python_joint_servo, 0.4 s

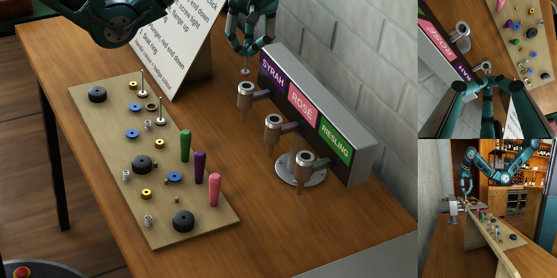R joints -46 37 91 -36 -104 -134, 471 309 260, -1 0 -100, -96 28 0, 0, tips 0 -7 152, 8 5 152, -7 4 152. Torso joints 777. Base. Camera 709 -799 1010, -20 72 -66, 95 30 4
arm.servo_j([-0.794, 0.644, 1.587, -0.620, -1.807, -2.344])
arm.gripper.move(0.000)
arm.move_thumb(0.000, -0.007, 0.152)
arm.move_index(0.008, 0.005, 0.152)
arm.move_middle(-0.007, 0.004, 0.152)
torso.move(0.777)
base.move(0.000, 0.000, 0.000)

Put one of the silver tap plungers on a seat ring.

arm.servo_j([-0.785, 0.636, 1.565, -0.614, -1.774, -2.330])
arm.move_thumb(0.000, 0.005, 0.145)
arm.move_index(-0.008, -0.005, 0.141)
arm.move_middle(0.009, -0.005, 0.142)
base.move(0.000, 0.000, 0.001)
